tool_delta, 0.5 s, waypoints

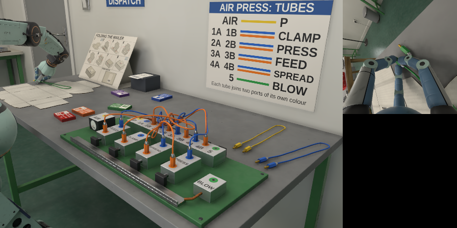R -763 396 1682, -67 68 30, 62 73 -28, 10, tips 0 -17 147, 8 -1 143, -13 3 146. Base. Camera 406, 0 34 94, 100 0 0

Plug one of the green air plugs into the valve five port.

R500496494500500500505t500496500i503502500m497502500 B500500500
